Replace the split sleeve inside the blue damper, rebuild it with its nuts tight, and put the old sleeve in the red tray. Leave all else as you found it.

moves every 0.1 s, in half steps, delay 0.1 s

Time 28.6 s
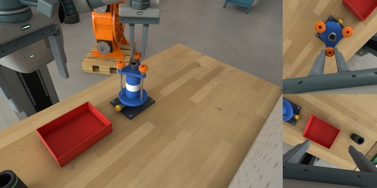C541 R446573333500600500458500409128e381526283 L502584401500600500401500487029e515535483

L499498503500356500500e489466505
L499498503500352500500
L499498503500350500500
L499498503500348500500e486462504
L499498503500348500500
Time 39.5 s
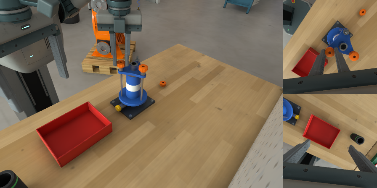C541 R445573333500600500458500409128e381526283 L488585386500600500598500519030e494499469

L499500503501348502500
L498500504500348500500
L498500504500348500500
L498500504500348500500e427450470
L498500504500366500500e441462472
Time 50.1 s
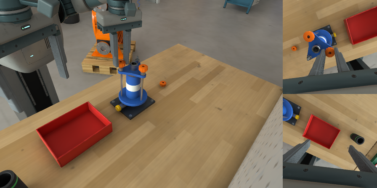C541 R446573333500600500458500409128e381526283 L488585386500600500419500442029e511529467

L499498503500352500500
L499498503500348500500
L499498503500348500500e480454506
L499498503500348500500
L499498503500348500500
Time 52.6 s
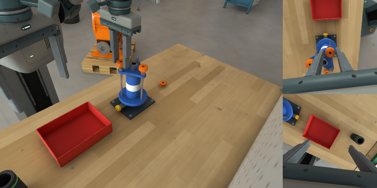C541 R446573333500600500458500409128e381526283 L488585386500600500422500563039e474482463

L498496504498556501500
L499498503498602501500
L499500503498634501500
L501500504499646498500
L499498503499650498500
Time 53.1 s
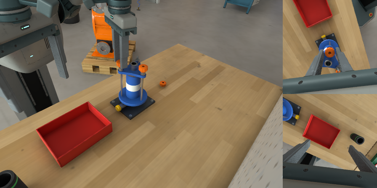C541 R446573333500600500458500409128e381526283 L488584386500600500458500591039e482487466

L499496503499650498500
L499498503500650500500e556562508
L499498503500650500500
L499500503500650500500
L498498501500650500500e544560502
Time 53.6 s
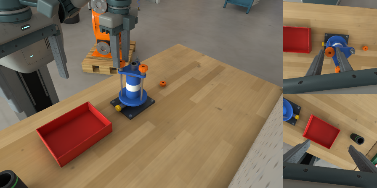C541 R446573333500600500458500409128e381526283 L488584386500600500562500578039e494499469

L499500503500650500500
L499498503500650500500
L498498504500650500500e534556497
L498498504500650500500
L499498503500650500500e527550494
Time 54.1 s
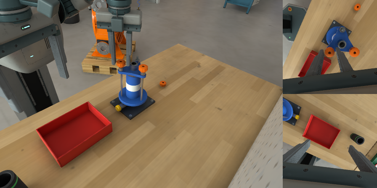C541 R446573333500600500458500409128e381526283 L488584386500600500598500480039e503512470

L499500503500650500500
L499500503500650500500
L499500503500650500500e520548491
L499498503500650500500
L497498502500650500500
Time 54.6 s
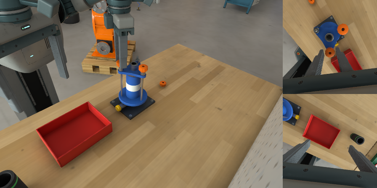C541 R446573333500600500458500409128e381526283 L488585386500600500526500403039e508522469

L497498502500650500500e514544488
L499500503500650500500
L499498503500650500500
L499500503499650498500e510540486
L498498504499650498500
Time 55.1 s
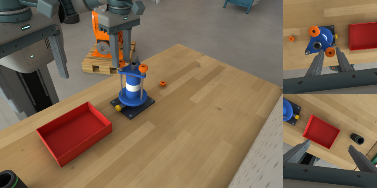C541 R446573333500600500458500409128e381526283 L488584386500600500426500433039e511531467

L499498503499640498500
L499498503500598500500
hold
hold
hold
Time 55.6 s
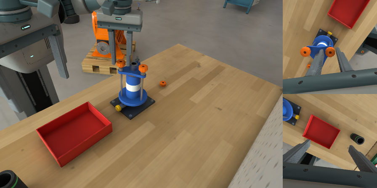C541 R446573333500600500458500409128e381526283 L488584386499600500401499513039e513538465

L498498504
L498498504499500498461
hold
hold
hold
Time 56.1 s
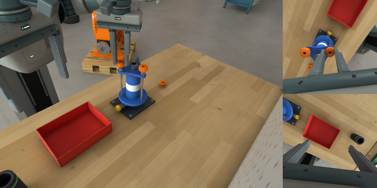C541 R446573333500600500458500409128e381526283 L488584386500600500401500514029e513537465

L499498503500488500500e497484502
L499498503500448500500e488454508
L497500502500402500500
L497500502500368500500e483444511
L498500504500354500500
L498500504500350500500
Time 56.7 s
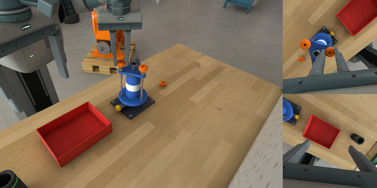C541 R446573333500600500458500409128e381526283 L488584386500600500405500470029e511530467

L498500504501348502500e484460506
L498500504501348502500
L498500504500348500500
L498500504500356500500
L498500504500364500500
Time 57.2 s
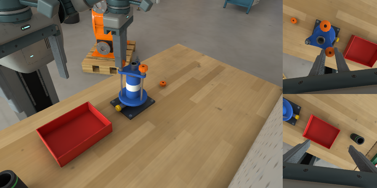C541 R446573333500600500458500409128e381526283 L488584386500600500484500401029e507520469

L498500504498366501500
L498500504498360501500
L498500504498352501500
L498500504500348500500e471452500
L496500505500348500500
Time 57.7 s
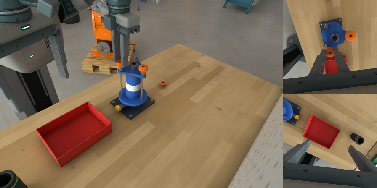C541 R446573333500600500458500409128e381526283 L488584386500600500577500436029e503512470

L496500505500348500500
L496500505500348500500e461446495
L496500505500348500500
L495500503500348500500
L495500503500348500500e451444487
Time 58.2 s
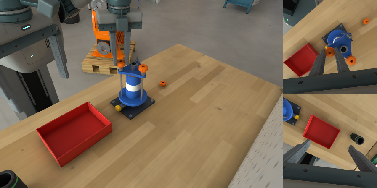C541 R446573333500600500458500409128e381526283 L488584386501600500591499541029e495500470

L495500503498348501500
L495500503498348501500e439444481
L495500503498368501500
L495500503500400500510
L495500503500440500500
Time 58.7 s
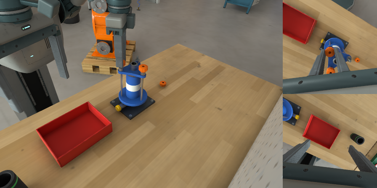C541 R446573333500600500458500409128e381526283 L488584386500600500505500600029e484488467

hold
L499498503500522500500
L499498503500578500500
L499498503500622500500e558550514
L499498503498644501500
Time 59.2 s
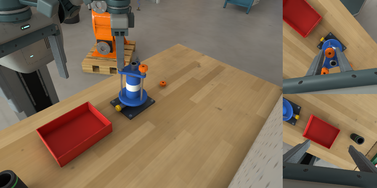C541 R445573333500600500458500409128e381526283 L487584386501600501494499600039e482488466

L499498503500650500500e561560512
L499498503500652500500
L499498503500652500500e551560504
L499500503500652500500
L499500503500652500500
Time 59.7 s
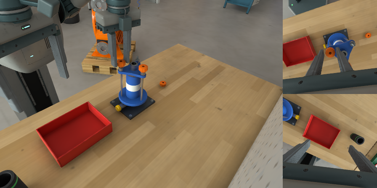C541 R446573333500600500458500409128e381526283 L487584386500600500586500552039e495500469

L499498503500652500500e540560499
L499498503500652500500
L499498503500652500500e531552496
L498500504500652500500
L499498503500652500500
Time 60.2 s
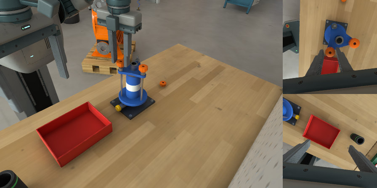C541 R446573333500600500458500409128e381526283 L488584386500600500584500445039e503512470

L499500503500652500500e526554492
L499498503500652500500
L498498504500652500500
L498498504500652500500e518548488
L498500504500652500500
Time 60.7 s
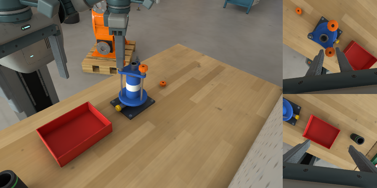C541 R446573333500600500458500409128e381526283 L488584386500600500488500401039e508522469

L499500503502652499500
L498500501499650498500e512542485
L498498501499648498500
L499498503500630500500
L499498503500600500500
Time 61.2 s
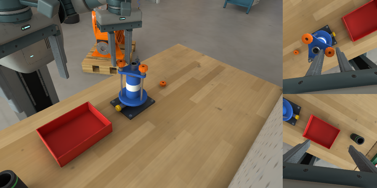C541 R446573333500600500458500409128e381526283 L488584386500600500406500467039e511531467

L499498503500562500461
L499498503500530500500
hold
hold
L498498504499474498500
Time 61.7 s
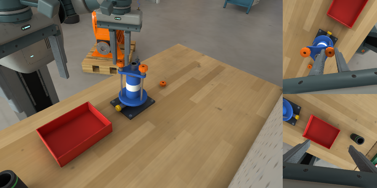C541 R446573333500600500458500409128e381526283 L488584386500600500401500514030e512535465

L498498504500428500500e494476506
L498498504500384500500
L498498504500358500500
L498498504500350500500
L498498504500350500500e486458507
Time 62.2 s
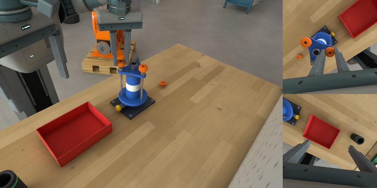C541 R446573333500600500458500409128e381526283 L488584386500600500408500461030e511531467

L498498504500350500500
L498498504501350502500
L498498504501348502500e482458505
L498498504501350502500
L497498502500350500500
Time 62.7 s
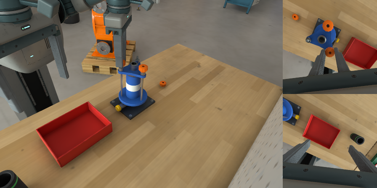C541 R446573333500600500458500409128e381526283 L488584386500600500494500400030e508522469

L495498503500350500500e476452504
L495498503500348500500
L495498503500348500500
L495498503500350500500e468448500
L495498503498350501500
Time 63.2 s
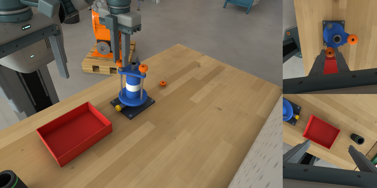C541 R446573333500600500458500409128e381526283 L488584386501600500587500450030e503511470

L495498503498350501500
L495498503500350500500e459446493
L495498503501350502500
L495498503501350502500e451444487
L495498503501350502500
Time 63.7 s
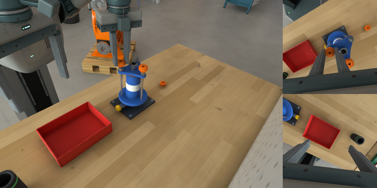C541 R446573333500600500458500409128e381526283 L488584386501600500584499555030e495499470

L495498503500350500500
L495498503500350500500e439446481
L495496503500350500500
L495496503500350500500
L495494503500350500500
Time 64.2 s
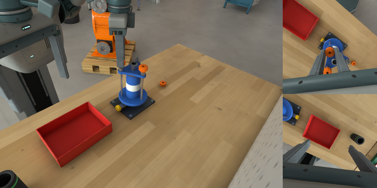C541 R446573333500600500458500409128e381526283 L488584386500600500489500599030e482487466

L497494502500376500500
L497494502500422500500
hold
hold
hold
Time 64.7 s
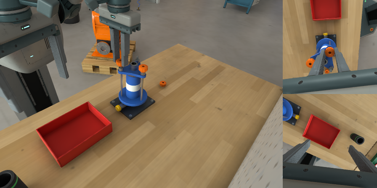C541 R445573333500600500458500409128e381526283 L488583386501600500422500563030e471480462

hold
L497482502
L498464504498504501500e522508519
L507430507498520501500e546520539
L523410513498540501500e557528549
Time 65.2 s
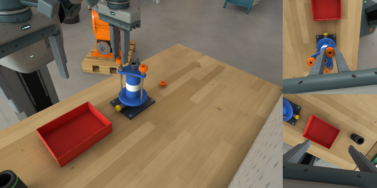C541 R445573333500600500458500409128e381526283 L487580386500600500423500564030e471479463

L556410523500562500500e561534548
L584430532500578500500e565542543
L606466540500588500500
L618500543500592500500
L619534545500592500500
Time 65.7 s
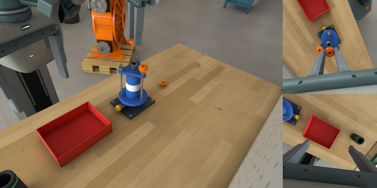C541 R446573333500600500458500409128e381526283 L502566391500600500463500593030e484487474

L614554544501592497500
L604572541499592498500
L597584536499592498500
L587594533499594498500e560588518
L581602530499594498500e553586515
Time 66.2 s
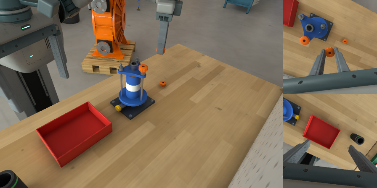C541 R446573333500600500458500409128e381526283 L525579400499600500529500596030e500504481

L571610527499594498500
L562616524499592498500
L551622521499592498500
L541626518499592498500
L531628513499588498500
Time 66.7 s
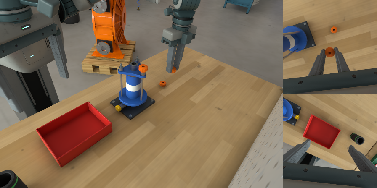C541 R446573333500600500458500409128e380526283 L540604405499600500583500555030e511523485

L521626510499580498500e527582497
L512612507499554498500
L505594504499528498500
L499568503
L497546502500502500500
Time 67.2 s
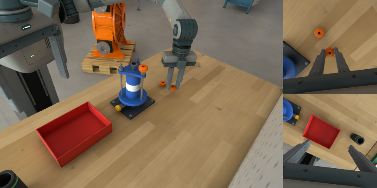C541 R446573333500600500458500409128e380526283 L543628406500600500599500515030e516539485

L497524502
L498508501
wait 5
L498498501
hold
hold
L498498501500500500513
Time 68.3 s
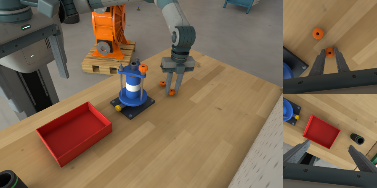C541 R446573333500600500458500409128e381526283 L543633406500600500599500514030e517542484

hold
hold
hold
L498490501
L498476501
L498448501499514498500
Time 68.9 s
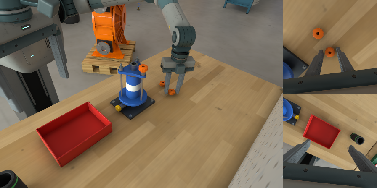C541 R446573333500600500458500409128e380526283 L543632406500600500599500514043e517542484

L498418501499538498500
L496392501500570500500
L492376498500600500500e487454499
L487370494500620500500
L482370491500630500500
